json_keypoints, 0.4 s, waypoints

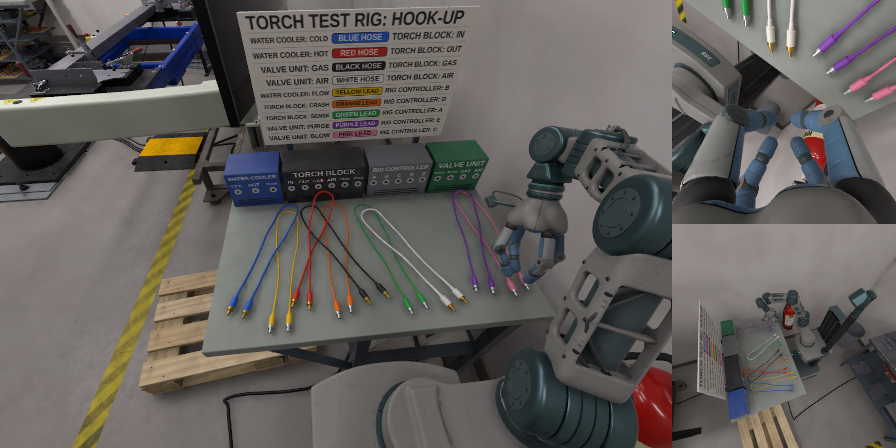R 303 -279 164, -54 15 -83, -23 -97 -2, 34, tips 0 -26 158, 26 0 158, 0 26 157, -26 0 157. Base. Head -6 49. Camera 18 155 688, 66 -7 -75, -10 -100 0
{"arm": {"points": [367.8, -296.8, 263.3, 309.6, -253.2, 164.1, 297.2, -305.5, 163.0], "thumb": [0.0, -26.4, 157.7], "index": [25.8, 0.0, 157.6], "middle": [0.0, 26.3, 157.3], "ring": [-26.1, 0.0, 157.3]}, "base": [0.0, 0.0, 0.000], "head": [-0.100, 0.849]}

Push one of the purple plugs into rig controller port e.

{"arm": {"points": [398.5, -287.8, 227.0, 341.5, -247.2, 125.9, 312.7, -290.8, 139.0], "thumb": [0.0, -26.6, 157.7], "index": [26.5, 0.0, 157.6], "middle": [0.0, 26.7, 157.5], "ring": [-26.5, 0.0, 157.5]}, "base": [0.1, 0.0, 0.000], "head": [-0.101, 0.849]}
